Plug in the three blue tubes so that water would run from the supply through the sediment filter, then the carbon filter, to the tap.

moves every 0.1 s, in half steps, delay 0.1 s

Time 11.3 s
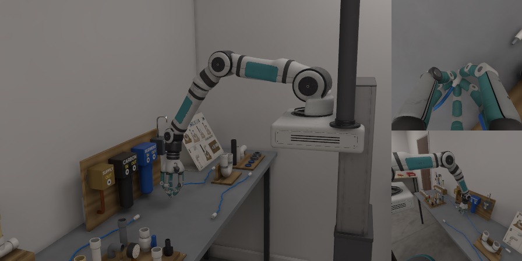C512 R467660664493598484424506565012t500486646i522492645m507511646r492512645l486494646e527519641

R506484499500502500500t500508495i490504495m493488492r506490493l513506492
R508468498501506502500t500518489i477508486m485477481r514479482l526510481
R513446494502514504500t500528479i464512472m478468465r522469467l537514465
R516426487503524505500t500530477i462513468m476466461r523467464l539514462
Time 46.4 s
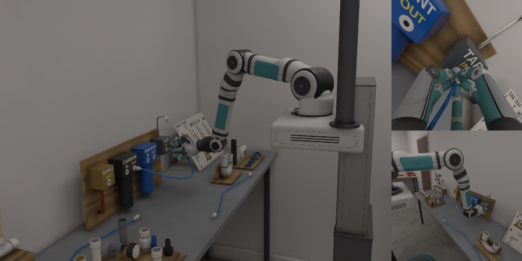C512 R468626722413520544547508588028t500476646i520493646m512517646r487517646l480493646e547519664

Rr499502500l492498500
hold
R511498495499500498500l498500500
R525496487496502496500l500501500
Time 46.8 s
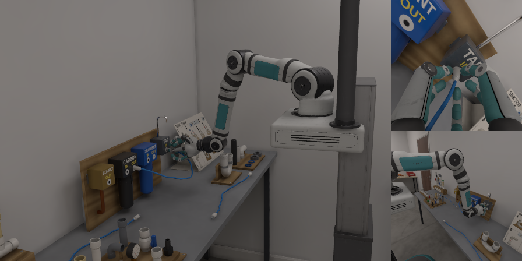C512 R468626722413521544547508588037t500473647i524492647m515521646r485521647l470490646e547518664

R539486480494502492500l501501500
R547472474493504490500l502501500
R546458471492504488500l503501501
R537448470492504488500l503501501
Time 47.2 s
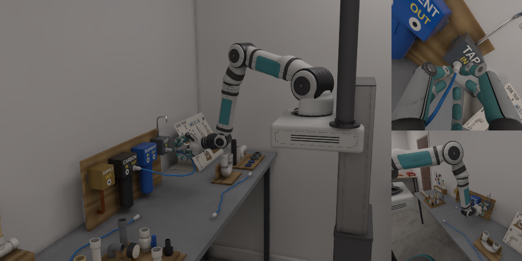C512 R476623717416529545550510586037t500473647i524492647m515522646r485521646l471491646e551506662

R522448455494514487500l504501500
R505454430495526485500
R488468410495528485500
R479484399496524487500
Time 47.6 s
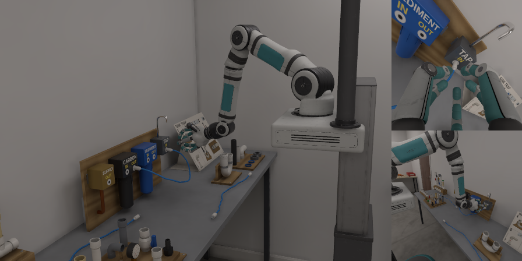C512 R480613705426539554561508579037t500473647i524492647m515522646r485521646l475492647e547489647

R471498398496518487500
R468504400495514489500
R466508401496512491500
R465514403496512491500
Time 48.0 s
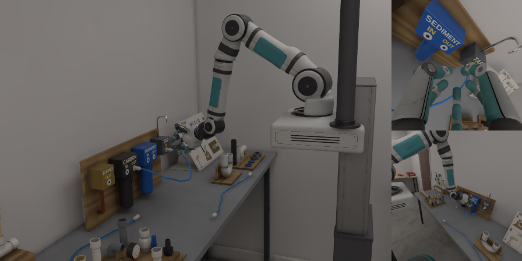C512 R474613683437548561572505569037t500473647i524492647m516522646r485521646l475492647e538485629

R462518405494512492500
R462522407492510493500
R463526409491510496500
R464528411491510496500
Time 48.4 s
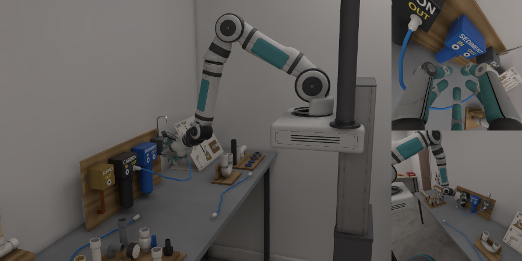C512 R466617664445554564577503564037t500473647i524492647m516522646r485521646l475492647e532487616

R463532413489512496500
R462536416488514499500
R463544418487514500500
R462548420484514499500
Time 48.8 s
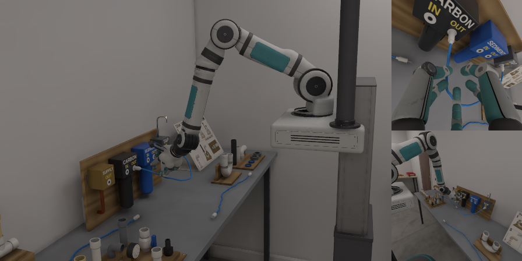C512 R456626642453560564583507555037t500473647i524492647m516522646r485521646l475492647e524495599

R464552424484514499500
R464556428483514502500
R466564432481516503500
R467570438480516501500
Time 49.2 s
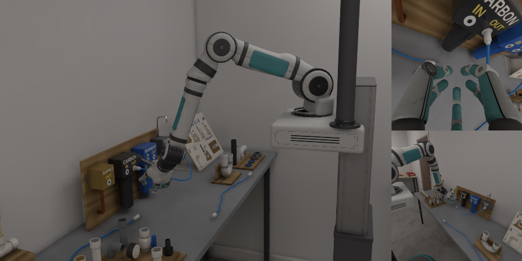C512 R448639625460568561589513543037t500473647i524492647m516522646r485521646l475492647e519508590

R472572449483514502500
R477568462486514503500
R485552474487510502500
R493534486492506502500
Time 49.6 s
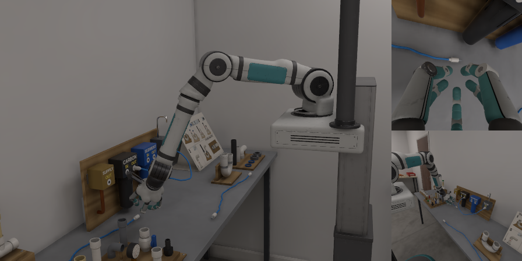C512 R442654615466574558593518532037t500473647i524492647m516522646r485521646l475492647e516520586

R497516495496504500500
R502504499
hold
R504498503
